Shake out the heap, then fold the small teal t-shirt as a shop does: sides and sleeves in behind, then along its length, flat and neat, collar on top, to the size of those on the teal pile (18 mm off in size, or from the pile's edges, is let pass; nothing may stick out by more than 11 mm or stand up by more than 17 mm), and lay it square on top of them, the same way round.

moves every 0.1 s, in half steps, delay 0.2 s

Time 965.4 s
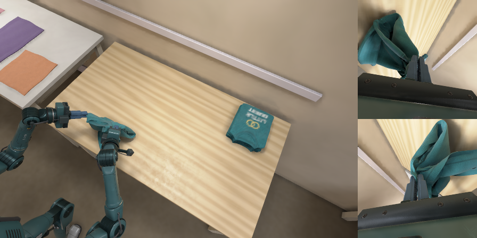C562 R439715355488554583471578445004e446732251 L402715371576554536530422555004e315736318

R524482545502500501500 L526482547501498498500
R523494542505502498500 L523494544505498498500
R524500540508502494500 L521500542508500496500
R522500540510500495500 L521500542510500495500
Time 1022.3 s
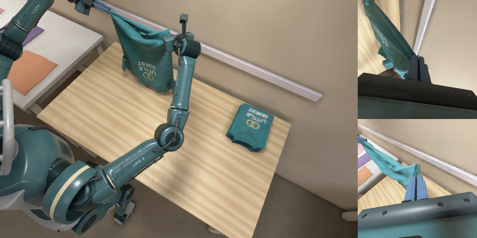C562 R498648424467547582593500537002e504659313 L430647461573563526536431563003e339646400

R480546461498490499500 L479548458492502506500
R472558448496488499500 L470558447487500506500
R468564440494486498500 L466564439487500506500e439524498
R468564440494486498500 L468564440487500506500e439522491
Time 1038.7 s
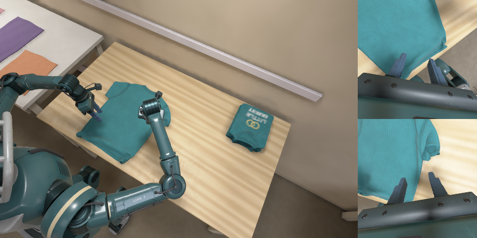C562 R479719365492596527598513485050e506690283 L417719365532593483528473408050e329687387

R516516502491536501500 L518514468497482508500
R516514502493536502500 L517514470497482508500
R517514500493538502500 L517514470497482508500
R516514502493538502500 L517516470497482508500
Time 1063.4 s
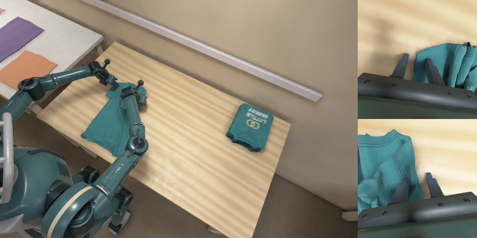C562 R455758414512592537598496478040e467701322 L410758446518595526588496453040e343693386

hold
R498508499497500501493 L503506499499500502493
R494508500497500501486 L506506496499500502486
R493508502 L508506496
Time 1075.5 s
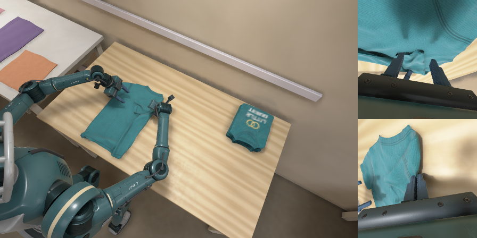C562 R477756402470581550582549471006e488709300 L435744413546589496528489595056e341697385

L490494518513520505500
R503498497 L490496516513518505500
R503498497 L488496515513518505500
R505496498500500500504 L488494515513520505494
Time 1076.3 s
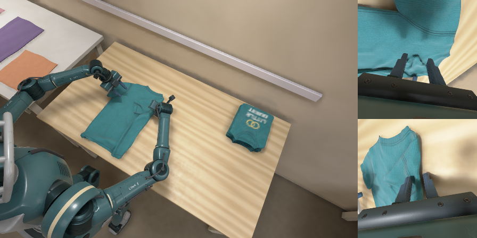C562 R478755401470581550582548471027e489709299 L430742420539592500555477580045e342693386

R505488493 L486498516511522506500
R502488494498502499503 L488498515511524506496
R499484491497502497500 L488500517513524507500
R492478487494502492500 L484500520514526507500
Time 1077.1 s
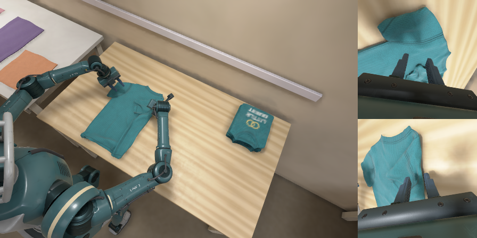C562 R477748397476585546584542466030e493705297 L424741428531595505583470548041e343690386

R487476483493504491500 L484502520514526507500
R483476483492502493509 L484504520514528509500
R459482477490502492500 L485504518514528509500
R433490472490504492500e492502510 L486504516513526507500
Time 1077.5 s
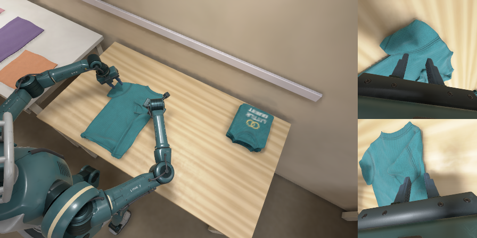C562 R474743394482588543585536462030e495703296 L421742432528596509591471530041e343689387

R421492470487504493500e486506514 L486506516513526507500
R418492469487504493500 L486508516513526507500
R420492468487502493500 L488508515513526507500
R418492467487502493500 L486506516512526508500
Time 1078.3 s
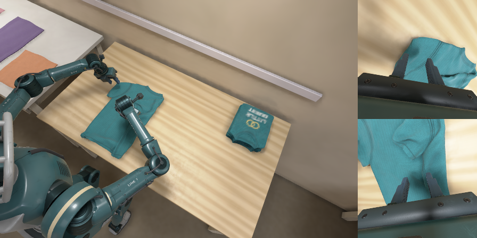C562 R443738380493596528587519454039e488702306 L415745439521596517597482484041e342688387

R418492467487502493500 L486506516513526507500
R418494469487502493500e455486543 L488506517512524508500
R423506473487502495500e458480540 L492508512508516507500
R426518476488502498500e456492533 L496508505
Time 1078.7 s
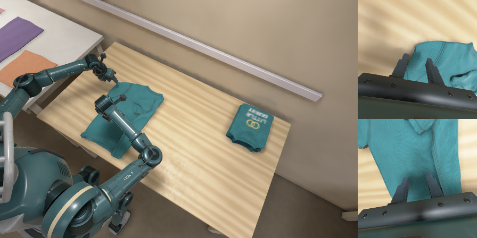C562 R425737372498598519586511451039e479700315 L412746443519596522593490464041e340688387

R425524478490500499500e453498530 L499510502502504501500
R425524478492500499500e453490530 L499510502502504501500
R425524478492500499500e450492529 L499510504504504501500
R425524478490500499500 L499508504504504501500
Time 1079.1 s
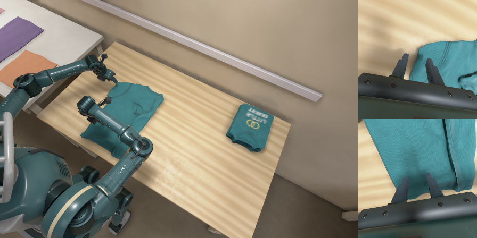C562 R409741367501599511586505450039e469698322 L411748444518595524591493458041e341689387

R426526476490500499500 L499510502502504501500
R428524477490500499500 L497510503501504503500
R425524478490500499500 L499510504501504503500
R429522479492500499500e443490518 L499508502502504501500
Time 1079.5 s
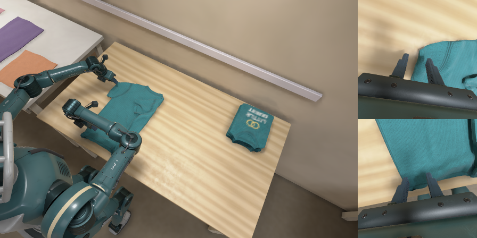C562 R393746362502600503586500449039e456700326 L411750445518595525589495455041e341689387

R456514487e466484513
hold
R500500500
R502500501500500500500
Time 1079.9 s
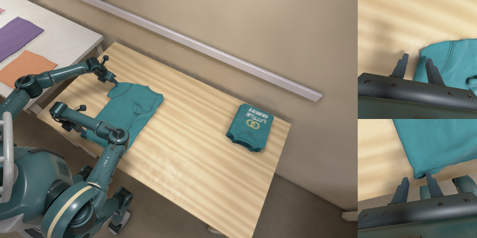C562 R381750358503600498586496449039e448698329 L410751445518595526588496453041e341690387

R500502500 L499502502
R499514502 L504510501
R499528504 L509518499
R500536506 L511522498
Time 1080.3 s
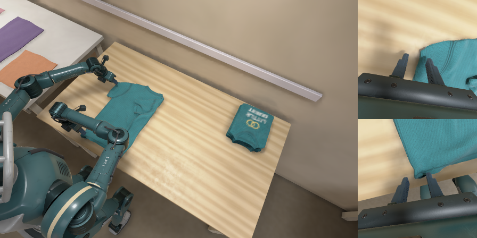C562 R381750358503600498586496449039e448699329 L410751445518595526588496454041e341690387

R500534506 L509522499
R499526502 L506518500
R500518500 L502516501
R500516500 L500514500
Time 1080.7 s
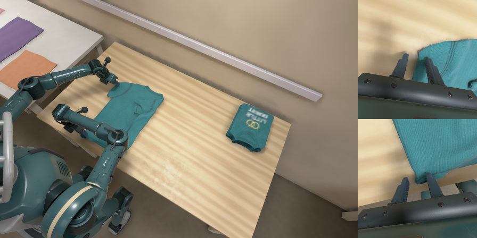C562 R381757359503600498586496449039e447702328 L412756445518595525588496454041e344692386

R500514500 L500512500
R500510500 L500508500
hold
L500504500
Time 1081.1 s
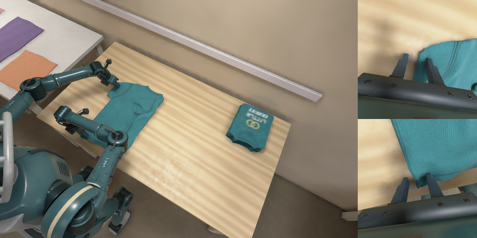C562 R381760359503600499586496449039e447703328 L413758445518595526588496453040e345693385

hold
R502504501500500500494 L500504500499500502493
R504504499 L503504499
R508504496498500499491 L505504498500500500488
R508504496 L505504498
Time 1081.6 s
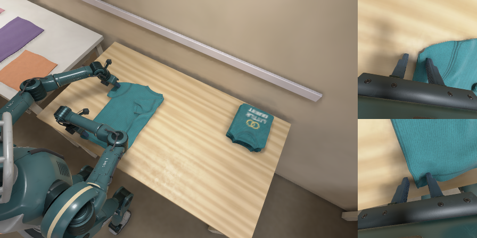C562 R381760360503600499586497449035e447703328 L413758445518595526588496453038e345693385

R508504496500500500492 L505504498500500500493
R510504497 L506504496
R508504496500500500491 L506504496499500502490
R513504494500500500491 L511504493499500502491
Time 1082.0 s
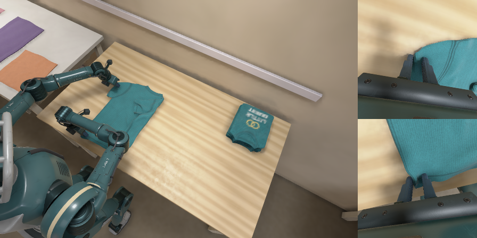C562 R383760359503600498586496449018e448703327 L414758444518595526588496453019e346693385

R513504492500500500495 L511506493499500502495
R510504495500500500495 L508506494500500500495
hold
hold
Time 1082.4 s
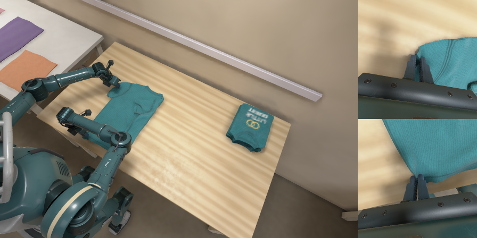C562 R385760357503600498586496449003e451703327 L416758443518595525588496453004e347693385

hold
hold
L500506500499500502490
hold
hold
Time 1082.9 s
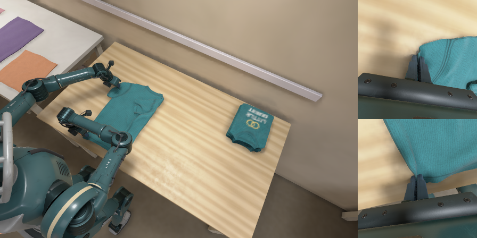C562 R385760357503600498586497449003e451703327 L416758443518595526588496453003e347693385

hold
R504490499506500508500 L503480499502500501500
R505476498510500519500 L504456495506502502500
R508474496512500521500 L512448491508502503500
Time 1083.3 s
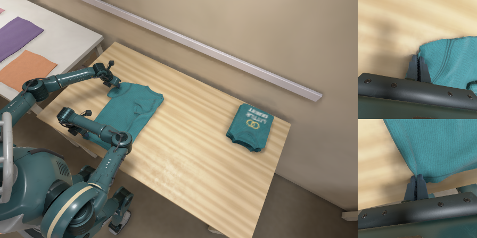C562 R385760357502600499586497449003e453703326 L416758443517595526588497453003e347693385

R511478493511500517500 L519452488508502501500
R513482494510500514500 L524458487508500501500
R513484494508500513500 L526458486510500501500
R516488491507500515500 L530466481509500503500
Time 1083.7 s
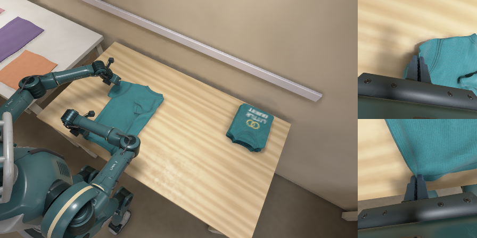C562 R387754356489599507585513450003e463704322 L419748441517594531588500452003e346688386

R519490490507500515500 L536472477509500503500
R520492490508500513500 L540476476512500502500
R519492490508500513500 L540476476512500502500
R519496488508500513500 L543482475512498502500
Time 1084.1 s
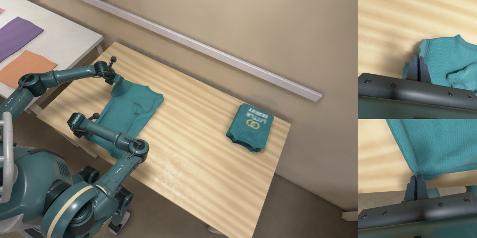C562 R391752354478597513583525451003e472706317 L426741437515591538588505452003e350685386

R521500488506500513500 L545492474509498503500
R523502489506500513500 L546496472509500503500
R521502488507500511500 L546496472509500503500
R521504488509500512500 L546504472509498503500
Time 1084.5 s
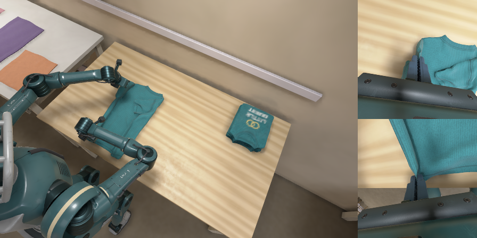C562 R395751352469593518580536452003e480708309 L436738431513588545588511454003e358683384

R521506488508500513500 L545512474509498503500
R521510488506500513500 L544516473509498503500
R521510488507500511500 L544516473509498503500
R519510490506500508500 L540522476509500503500
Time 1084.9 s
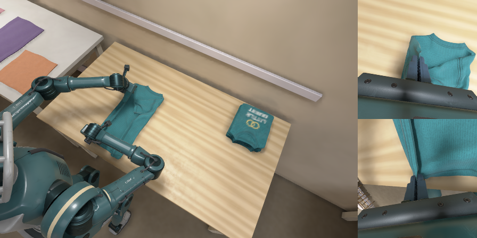C562 R399751349461589523576546454003e487711300 L446739426511585551588516455003e368684380

R516512491504500508500 L535528478508500503500
R514514490504500508500 L533532480506500502500
R514512490504500506500 L533532480506498502500
R513516492504500506500 L533542480508498503500
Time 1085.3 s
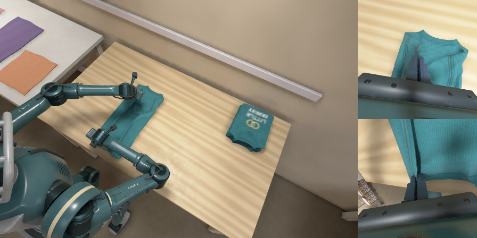C562 R403754347455585527573552456003e492712292 L454744421508582556588520457003e378687373

R513518494504500506500 L529548483507496505500
R508514494502500505500 L519534490
hold
L500500500502500501500
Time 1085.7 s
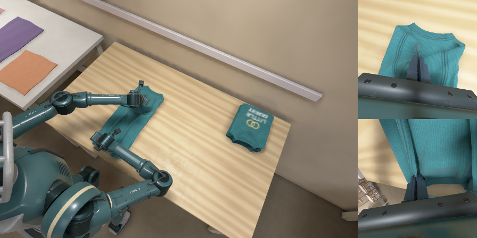C562 R406757346451582529571557458003e494714287 L460753417505580560588525460003e388692364

hold
L501500498500500500500
hold
L499500502
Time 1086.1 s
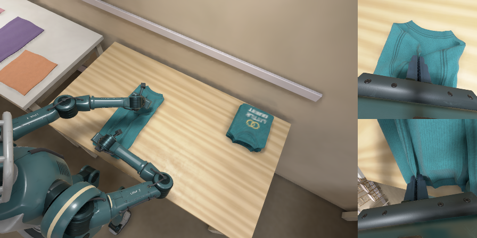C562 R406757345451582529570557458003e494714286 L461753417505579561588525460003e388692364

hold
hold
hold
R499500502500500500511 L501502498500500500511
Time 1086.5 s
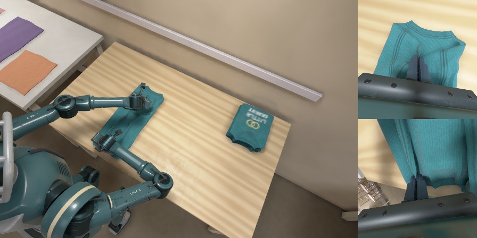C562 R406757345451582529570557458003e494714286 L461753417505580560588525460003e388692364

R499500502500500500519 L503502499500500500519
R502500501 L503500499
R505500498498500499509 L503498499500500500508
R508498494 L504494495
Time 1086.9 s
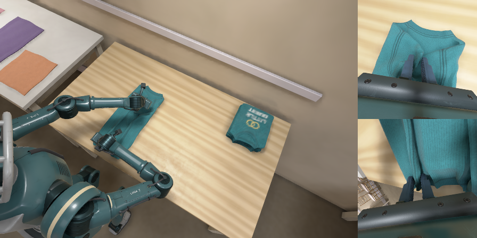C562 R406756346450582530570558459021e494714287 L461753416505580560588525460022e388692363

R511494493 L503488491
R512488491499500497500 L501484490
R512482491499500497500 L500482489
R513478492497500497500 L498482489499502497500
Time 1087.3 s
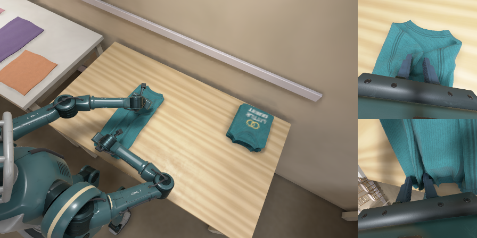C562 R408754344451582529571557458026e496712286 L462751415505579560588525460026e388691364

R515476493496500494509 L496478488497502497509
R523470495492500487500 L483468483489502494500
R530464498488500479500 L471456475482504491500
R532460499483500475500e501450545 L463446472478504490500
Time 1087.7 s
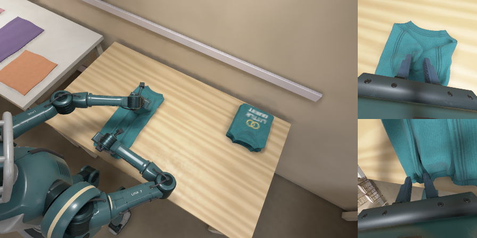C562 R410750343454585527573553457031e497710286 L461747412507580559588522459033e385689367

R532462499485500476500 L464450470477504492500e440472543
R522474499491500484500 L477468481485502495500e463476525
Le488488509
hold
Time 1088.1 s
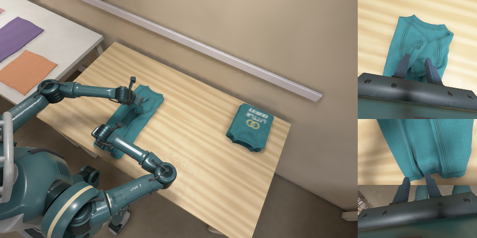C562 R418742343470594518581535452035e497699294 L453736406515588546588509454035e371682379

hold
R500500500
hold
R501500498501492496510 L499500504498502499479
R499500496503478492500 L495502509497506497500
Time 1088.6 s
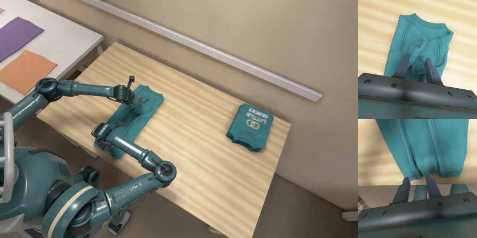C562 R418742343471594518581534452035e497699295 L453736406515588545588509454035e371682379

R498500495504468489500 L493504514495508496500
R499500496505464487500 L492506516493510495500
R500500494504464489500 L492504516493510495500
R500500494504464489500 L492502516493510495500
